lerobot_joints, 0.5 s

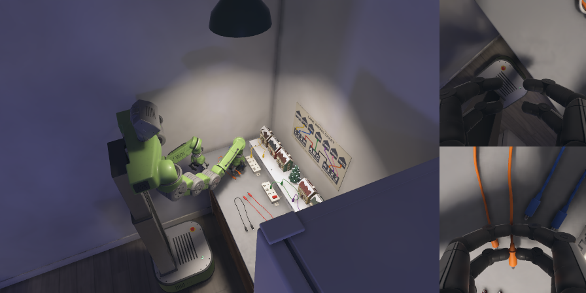R joints -32 47 -6 64 123 145 140, 535 86 29, -11 -5 -99, 97 23 -12, 0, tips 19 -7 132, 18 5 131, -18 11 130, -18 -12 130. L joints -2 -56 68 104 113 156 -104, 302 190 52, 0 0 -100, 77 -64 -1, 25, tips 18 20 131, 18 -21 131, -18 -21 131, -18 21 130. Torso joints 690. Base. Camera 78 -1061 1532, 21 67 -71, 93 -36 -7
{"right_j1.pos": -31.6, "right_j2.pos": 46.6, "right_j3.pos": -5.7, "right_j4.pos": 63.9, "right_j5.pos": 123.1, "right_j6.pos": 145.0, "right_j7.pos": 140.5, "right_grip.pos": 0, "right_thumb_x.pos": 18.5, "right_thumb_y.pos": -6.5, "right_thumb_z.pos": 131.9, "right_index_x.pos": 18.4, "right_index_y.pos": 5.4, "right_index_z.pos": 131.2, "right_middle_x.pos": -18.4, "right_middle_y.pos": 10.6, "right_middle_z.pos": 129.9, "right_ring_x.pos": -18.4, "right_ring_y.pos": -12.0, "right_ring_z.pos": 130.0, "left_j1.pos": -2.4, "left_j2.pos": -56.0, "left_j3.pos": 67.9, "left_j4.pos": 103.6, "left_j5.pos": 113.0, "left_j6.pos": 155.7, "left_j7.pos": -104.1, "left_grip.pos": 20, "left_thumb_x.pos": 18.1, "left_thumb_y.pos": 20.2, "left_thumb_z.pos": 130.5, "left_index_x.pos": 18.4, "left_index_y.pos": -20.5, "left_index_z.pos": 130.7, "left_middle_x.pos": -18.4, "left_middle_y.pos": -20.7, "left_middle_z.pos": 130.5, "left_ring_x.pos": -18.4, "left_ring_y.pos": 20.8, "left_ring_z.pos": 130.3, "t1.pos": 690.1, "forward.pos": 0.0, "left.pos": 0.0, "turn_left.pos": 0.0}

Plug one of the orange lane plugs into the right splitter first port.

{"right_j1.pos": -34.9, "right_j2.pos": 37.2, "right_j3.pos": 13.7, "right_j4.pos": 61.3, "right_j5.pos": 101.7, "right_j6.pos": 165.3, "right_j7.pos": 79.3, "right_grip.pos": 0, "right_thumb_x.pos": 18.4, "right_thumb_y.pos": 13.5, "right_thumb_z.pos": 114.2, "right_index_x.pos": 18.4, "right_index_y.pos": -24.0, "right_index_z.pos": 105.2, "right_middle_x.pos": -18.4, "right_middle_y.pos": -17.1, "right_middle_z.pos": 107.8, "right_ring_x.pos": -18.4, "right_ring_y.pos": 15.2, "right_ring_z.pos": 108.5, "left_j1.pos": -2.4, "left_j2.pos": -56.0, "left_j3.pos": 67.9, "left_j4.pos": 103.6, "left_j5.pos": 113.0, "left_j6.pos": 155.7, "left_j7.pos": -104.1, "left_grip.pos": 20, "left_thumb_x.pos": 18.1, "left_thumb_y.pos": 20.2, "left_thumb_z.pos": 130.5, "left_index_x.pos": 18.4, "left_index_y.pos": -20.7, "left_index_z.pos": 130.8, "left_middle_x.pos": -18.4, "left_middle_y.pos": -21.1, "left_middle_z.pos": 130.4, "left_ring_x.pos": -18.4, "left_ring_y.pos": 21.1, "left_ring_z.pos": 130.2, "t1.pos": 690.2, "forward.pos": 0.0, "left.pos": 0.1, "turn_left.pos": 0.0}
